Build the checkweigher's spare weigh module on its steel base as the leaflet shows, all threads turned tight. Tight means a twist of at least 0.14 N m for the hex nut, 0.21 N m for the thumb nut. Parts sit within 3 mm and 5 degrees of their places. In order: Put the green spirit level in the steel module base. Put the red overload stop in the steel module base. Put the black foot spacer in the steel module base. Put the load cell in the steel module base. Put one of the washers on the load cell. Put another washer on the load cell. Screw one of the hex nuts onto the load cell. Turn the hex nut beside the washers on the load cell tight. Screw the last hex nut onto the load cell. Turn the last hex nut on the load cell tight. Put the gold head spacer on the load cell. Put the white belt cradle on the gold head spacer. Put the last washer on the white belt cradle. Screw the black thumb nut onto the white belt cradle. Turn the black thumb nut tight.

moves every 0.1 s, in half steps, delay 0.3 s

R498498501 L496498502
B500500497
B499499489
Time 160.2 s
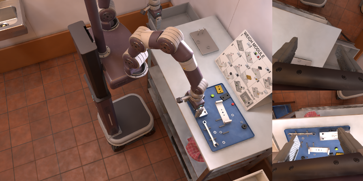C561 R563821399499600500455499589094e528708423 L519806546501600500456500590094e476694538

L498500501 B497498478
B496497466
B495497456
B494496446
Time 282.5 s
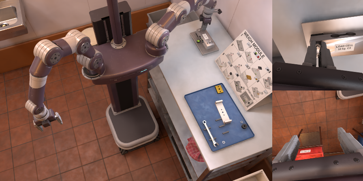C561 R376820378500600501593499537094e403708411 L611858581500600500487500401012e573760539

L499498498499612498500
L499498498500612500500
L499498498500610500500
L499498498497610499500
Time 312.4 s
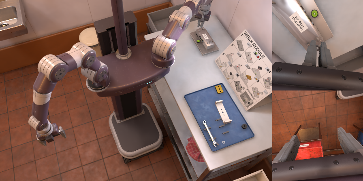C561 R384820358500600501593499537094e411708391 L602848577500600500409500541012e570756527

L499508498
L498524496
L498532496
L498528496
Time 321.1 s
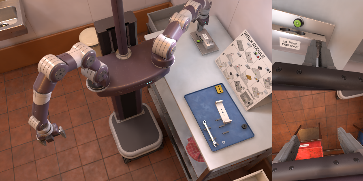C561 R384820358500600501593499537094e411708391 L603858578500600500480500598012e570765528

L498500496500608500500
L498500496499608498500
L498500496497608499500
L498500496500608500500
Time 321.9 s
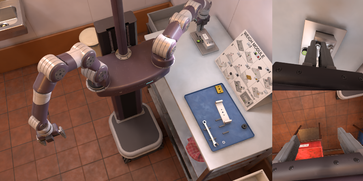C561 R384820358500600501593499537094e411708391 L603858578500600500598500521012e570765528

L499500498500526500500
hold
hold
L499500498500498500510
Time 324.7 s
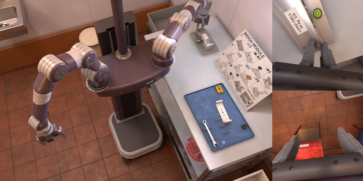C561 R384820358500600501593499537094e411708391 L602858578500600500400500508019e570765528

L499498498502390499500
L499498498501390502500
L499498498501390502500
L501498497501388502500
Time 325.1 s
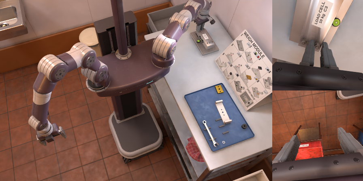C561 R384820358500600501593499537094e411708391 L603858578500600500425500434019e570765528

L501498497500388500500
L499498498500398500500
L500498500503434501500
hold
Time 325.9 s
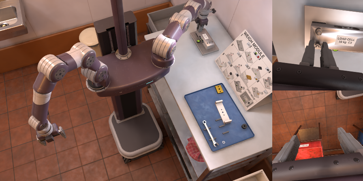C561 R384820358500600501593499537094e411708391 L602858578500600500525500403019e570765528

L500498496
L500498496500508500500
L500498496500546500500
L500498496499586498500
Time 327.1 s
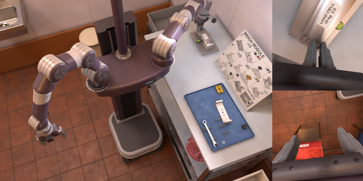C561 R384820358500600501593499537094e411708391 L602858578500600500412500452012e570765528

L500498496499610498500
L499498494497610499500
L497498495498612501500
L497498495500612500500
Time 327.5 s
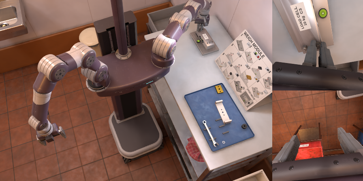C561 R384820358500600501593499537094e411708391 L603858578500600500404500529012e570765528

L497498495499610498500
L497498495497610499500
L498498496498610501500
L498498496498610501500
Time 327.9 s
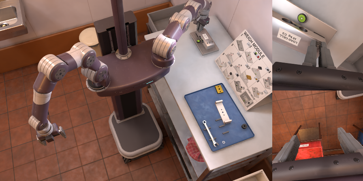C561 R384820358500600501593499537094e411708391 L603858578500600500455500589012e570765528

L498498496499610498500
L498498496499612498500
L498498496499612498500
L498498496500610500500
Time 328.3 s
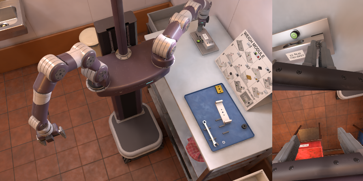C561 R384820358500600501593499537094e411708391 L603858578500600500533500594012e570765528

L498498496500610500500
L498498496499610498500
L498498496499612498500
L498498496500604500500
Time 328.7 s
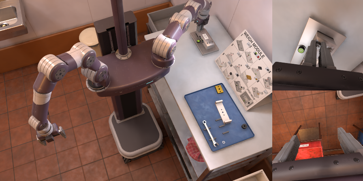C561 R384820358500600501593499537094e411708391 L603858578500600500591500542012e570765528

L498498496500566500500
L498498496500526500500
hold
hold
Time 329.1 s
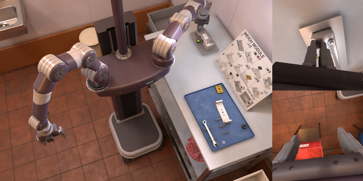C561 R384820358500600501593499537094e411708391 L603858578500600500597500475012e570765528

L498498496500498500510
L498498496500498500506
hold
L502496499500500500500
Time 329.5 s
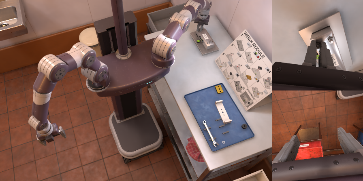C561 R384820358500600501593499537094e411708391 L602858578500600500596500473022e570765528

L502498499500494500500
L501498497500456500500
L499498498501414502500
L499498498501392502500
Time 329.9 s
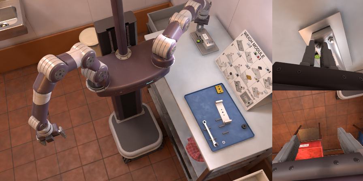C561 R384820358500600501593499537094e411708391 L602858578500600500597500475018e570765528

L499498498501390502500
L499498498500390500500
L501498497500390500500
L501498497501388502500
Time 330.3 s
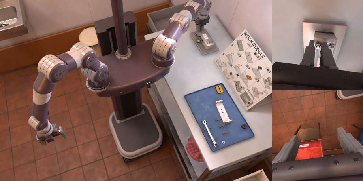C561 R384820358500600501593499537094e411708391 L602858578500600500590500543018e570765528

L499498498501388502500
L499498498501390502500
L499498498501390502500
L501498497501390502500
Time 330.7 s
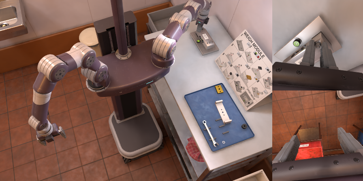C561 R384820358500600501593499537094e411708391 L602858578500600500532500595018e570765528

L501498497501388502500
L501498497500388500500
L499498498502390499500
L499498498501390502500
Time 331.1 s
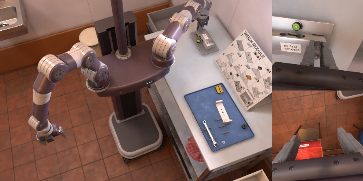C561 R384820358500600501593499537094e411708391 L602858578499600500454500589018e570766528

L499496498501390502500
L501498497501390502500
L499498498500388500500
L499498498500388500500
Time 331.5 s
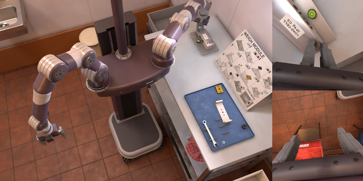C561 R384820358500600501593499537094e411708391 L602858578499600500404500528018e570766528

L499498498503390501500
L501498497503390501500
L501498497501388502500
L499498498500388500500
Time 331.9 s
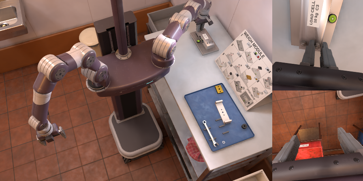C561 R384820358500600501593499537094e411708391 L602858578500600500413500450018e570765528

L499498498500390500500
L499498498501390502500
L501498497501396502500
L501498497503434501500
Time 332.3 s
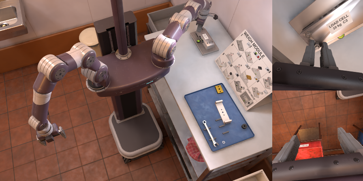C561 R384820358500600501593499537094e411708391 L602858578500600499476499403018e570765528

hold
L499498498500496500500
L499498498500500500482
hold
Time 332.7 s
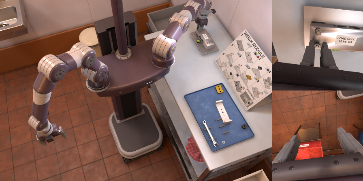C561 R384820358500600501593499537094e411708391 L602858578500600500525500403018e570765528

hold
hold
L501498497500508500500
L501498497500544500500
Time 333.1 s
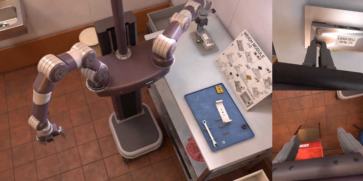C561 R384820358500600501593499537094e411708391 L602858578500600500525500403012e570765528

L501498497499586498500
L501498497499606498500
L500498496499610498500
L500498496499610498500
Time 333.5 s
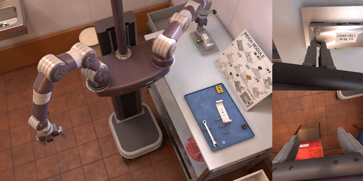C561 R384820358500600501593499537094e411708391 L602858578500600500494500400012e570765528

L502498495497612499500
L500498496497612499500
L500498496497610499500
L499498494497610499500
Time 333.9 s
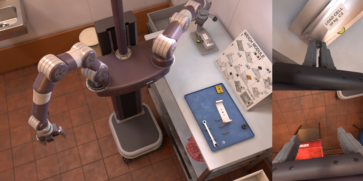C561 R384820358500600501593499537094e411708391 L602858578500600500424500435012e570765528

L499498494499610498500
L499498494499610498500
L499498494498610501500
L499498494498612501500
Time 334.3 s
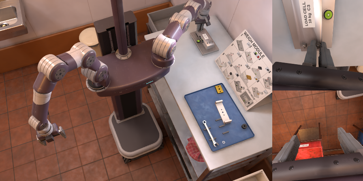C561 R384820358500600501593499537094e411708391 L603858578500600500400500510012e570765528

L497498495497612499500
L497498495497610499500
L497498495497610499500
L497498495500610500500
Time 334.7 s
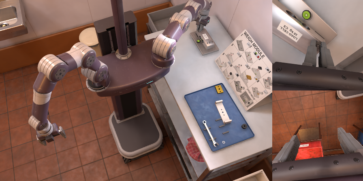C561 R384820358500600501593499537094e411708391 L603858578500600500438500579012e570766528

L497498495500612500500
L497498495499612498500
L496498496497610499500
L496498497498610501500
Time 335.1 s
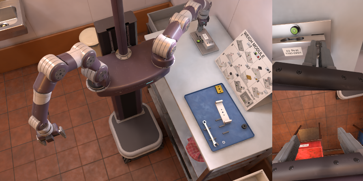C561 R384820358500600501593499537094e411708391 L603858578500600500514500599012e570765528

L496498497500610500500
L496498497500610500500
L496498497500612500500
L499498498499612498500
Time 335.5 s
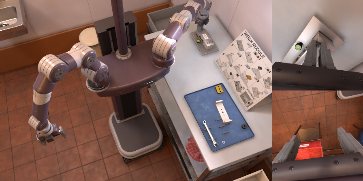C561 R384820358500600501593499537094e411708391 L603858578500600500581500559012e570766528

L499498498499604498500
L499498498499566498500
hold
L499498498500504500500
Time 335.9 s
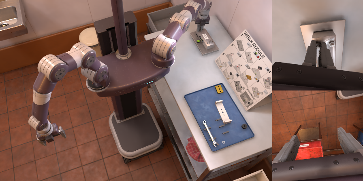C561 R384820358500600501593499537094e411708391 L602858578500600500599500484012e570766528

hold
L499498498500500500510
L499498498500500500506
hold
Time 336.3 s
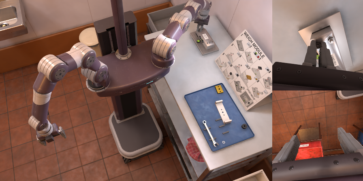C561 R384820358500600501593499537094e411708391 L602858578500600500596500473012e570766528

hold
L501498497500492500500
L501498497500454500500
L499498498501414502500
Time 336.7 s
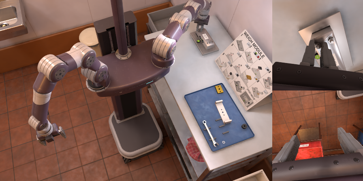C561 R384820358500600501593499537094e411708391 L602858578500600500596500473018e570766528

L499498498501394502500
L499498498501390502500
L501498497501390502500
L501498497501388502500
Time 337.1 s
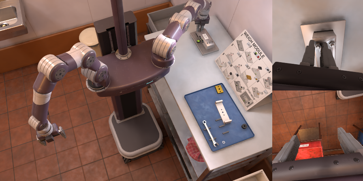C561 R384820358500600501593499537094e411708391 L602858578500600500597500524018e570766528

L501498497501388502500
L499498498501390502500
L499498498503390501500
L499498498503388501500
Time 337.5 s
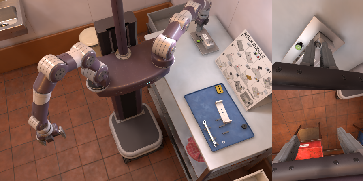C561 R384820358500600501593499537094e411708391 L603858578500600500550501587018e570766528

L499498498500388500500
L499498498500390500500
L499498498500390500500
L501498497501390502500
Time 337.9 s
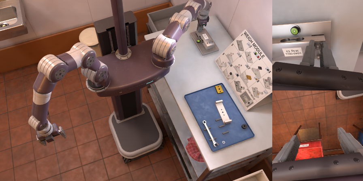C561 R384820358500600501593499537094e411708391 L602858578500600500472500596018e570766528

L501498497501388502500
L501498497501390502500
L499498498500390500500
L499498498500390500500
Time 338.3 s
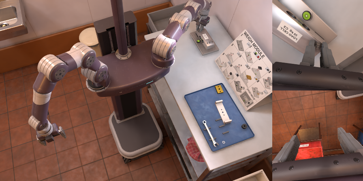C561 R384820358500600501593499537094e411708391 L603859578499600500411499547018e570766528

L499498498501388502500
L501498497503388501500
L500498496503390501500
L498498496500390500500
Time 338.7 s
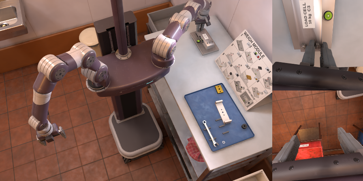C561 R384820358500600501593499537094e411708391 L602858578499600499405499469018e570766528

L499498498500390500500
L500498500501388502500
L502498499501390502500
L501498497503396501500
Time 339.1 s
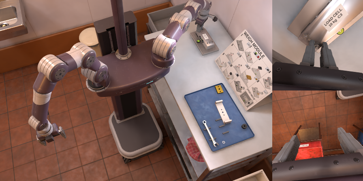C561 R384820358500600501593499537094e411708391 L602859578500600499457499410018e570766528

L498498496503434501500
L499498498500474500500
hold
L501498497500500500482
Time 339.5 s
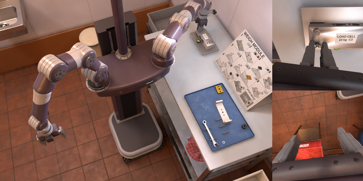C561 R384820358500600501593499537094e411708391 L602859578500600500523500403018e570765528

hold
hold
hold
L500498496500508500500
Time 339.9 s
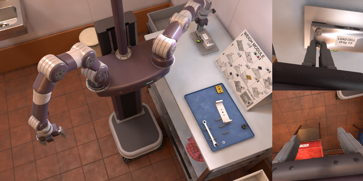C561 R384820358500600501593499537094e411708391 L602858578500600500526500403012e570766528

L500498496500546500500
L500498496499586498500
L500498496499608498500
L500498496499612498500
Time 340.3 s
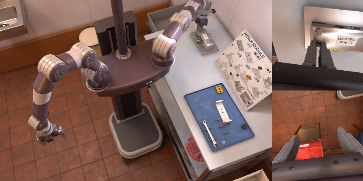C561 R384820358500600501593499537094e411708391 L602858578500600500513500401012e570766528

L500498496499612498500
L500498496497612499500
L500498496497612499500
L500498496499612498500
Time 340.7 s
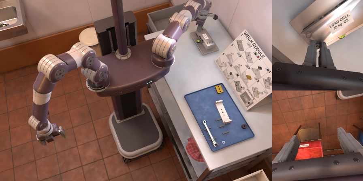C561 R384820358500600501593499537094e411708391 L602859578500600500439500420012e570765528

L500498496499612498500
L499498494499614498500
L499498494497614499500
L499498494498612501500
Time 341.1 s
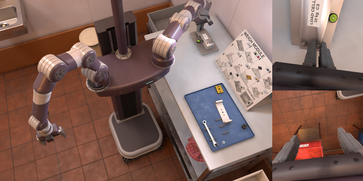C561 R384820358500600501593499537094e411708391 L603859578500600500401500488012e570766528

L499498494498612501500
L497498495497612499500
L497498495497612499500
L497498495499612498500
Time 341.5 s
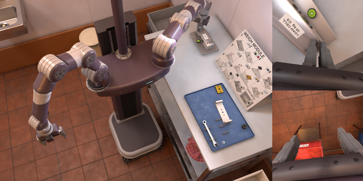C561 R384820358500600501593499537094e411708391 L603859578500600500423499564012e570766528

L497498495499614498500
L497498495497612499500
L498498496498612501500
L498498496500612500500
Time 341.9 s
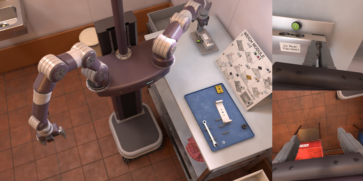C561 R384820358500600501593499537094e411708391 L603859578500600500493500600012e570765528

L498498496500612500500
L498498496499612498500
L498498496499610498500
L498498496500610500500
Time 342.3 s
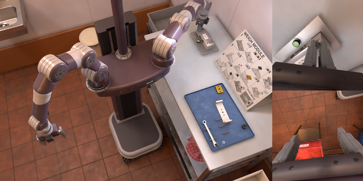C561 R384820358500600501593499537094e411708391 L603859578500600500568500574012e570766528

L498498496500610500500
L498498496500604500500
L499498498500566500500
L499498498500526500500
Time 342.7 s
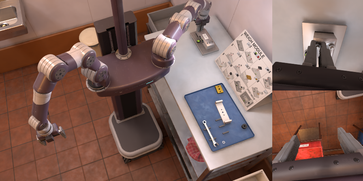C561 R384820358500600501593499537094e411708391 L603859578500600500600500503012e570766528

hold
hold
L499498498500498500510
L499498498500500500506
